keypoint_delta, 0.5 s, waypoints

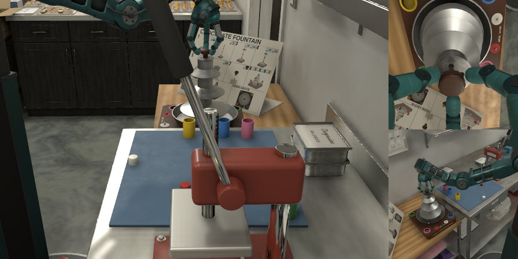R 36 375 1406, -1 100 0, -81 -1 59, 34, tips 0 -26 152, 22 13 152, -21 12 152. Base. Camera 1458, 0 43 90, 100 0 0

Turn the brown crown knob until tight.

R500500499513500553490501447t500500501i501501501m498501501 B500500500
